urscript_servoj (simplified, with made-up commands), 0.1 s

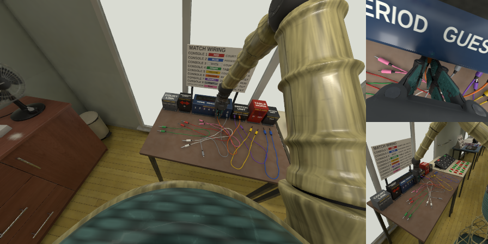R joints 126 1 2 94 -4 -32 13, 795 -217 54, 0 0 -100, -16 -99 0, 11. Torso joints 630. Base. Camera 129 4 697, 67 4 -74, 6 -100 0
servoj([2.1993, 0.0179, 0.0279, 1.6448, -0.0659, -0.5589, 0.2221])
rq_move(231)
set_torso([0.630])
set_base([0.000, 0.000, 0.0000])

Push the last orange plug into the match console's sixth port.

servoj([2.1995, 0.0182, 0.0277, 1.6458, -0.0657, -0.5591, 0.2225])
rq_move(208)
